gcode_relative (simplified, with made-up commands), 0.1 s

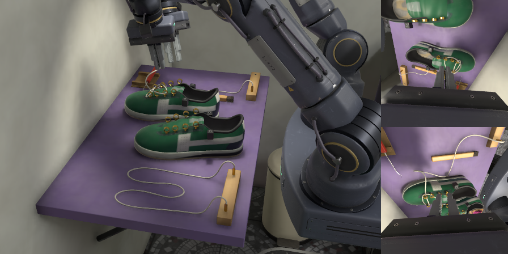R 504 -202 145, -26 33 -91, -97 -3 26, 13. L 512 -82 179, -11 -19 -98, 98 13 -13, 2. Base. Camera 210 913 645, 18 -82 -54, -98 -22 0

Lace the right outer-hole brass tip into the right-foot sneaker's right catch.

T1 G91 G1 X0.5 Y-4.1 Z-0.8 A0.5 B0.2 C-0.2 S12.7
T2 G91 G1 X-2.6 Y-17.4 Z-10.7 A-2.5 B1.4 C0.1 S0.3
